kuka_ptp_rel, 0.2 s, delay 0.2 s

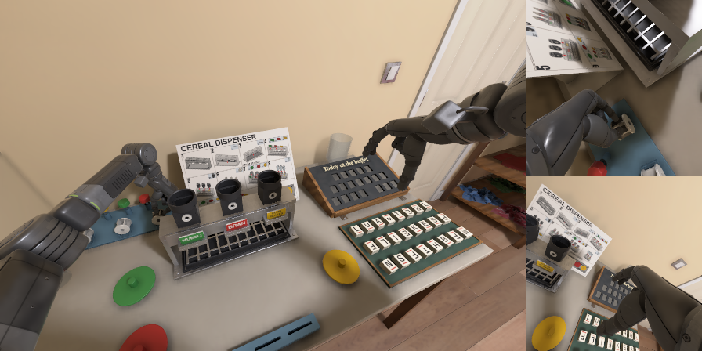R joints 111 58 -76 114 -99 75 -142, 491 -194 343, 16 5 -99, 92 36 17, 89, tips 15 -6 125, 24 98 126, 6 99 126, -10 40 66, -22 39 59. L joints 73 43 -54 51 72 -92 -60, 555 445 59, -25 43 -87, -41 76 50, 4, tips 15 -33 124, 16 -60 125, 6 -44 74, -10 -40 66, -21 -39 60. Torso joints 247. Base. Head 8 32. Camera 123 12 570, 80 11 -60, 13 -99 -1

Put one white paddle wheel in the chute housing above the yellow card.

L: PTP_REL {A1 -0.03, A2 -0.04, A3 -0.02, A4 -0.20, A5 0.00, A6 0.10, A7 -0.15}
L: GRIP(2.9)
L: SET_thumb({thumb_x 0.0, thumb_y -1.8, thumb_z 0.0})
